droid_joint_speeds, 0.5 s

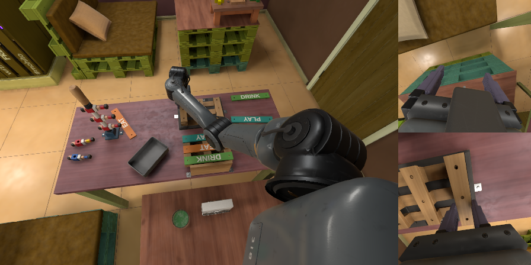R joints 28 19 27 59 47 -94 -16, 464 -602 67, 0 0 -100, 89 45 0, 33. L joints 32 0 0 68 3 -100 -2, 609 250 111, 0 0 -100, 0 -100 0, 94. Torso joints 473. Base. Head -71 60. Camera 182 -62 829, 16 -47 -87, -94 -33 0

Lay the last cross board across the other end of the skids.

[0.01, -0.02, 0.04, -0.03, -0.02, 0.06, 0.00, 0.85, 0.00, 0.00, 0.00, 0.00, 0.00, 0.00, 0.00, 0.00, 0.000, 0.000, 0.000, 0.000, 0.00, 0.00]
